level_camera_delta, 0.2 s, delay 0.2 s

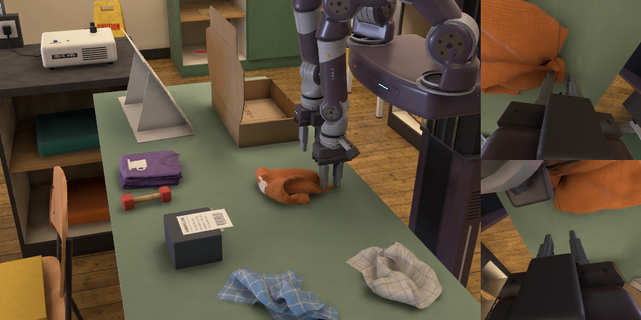R 194 738 1494, 0 100 1, -97 0 -26, 34. L 237 798 1378, 1 100 0, 96 -1 28, 28. Base. Camera 815, 0 47 89, 100 1 0

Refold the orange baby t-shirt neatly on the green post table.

R500500500 L498502499500500500493
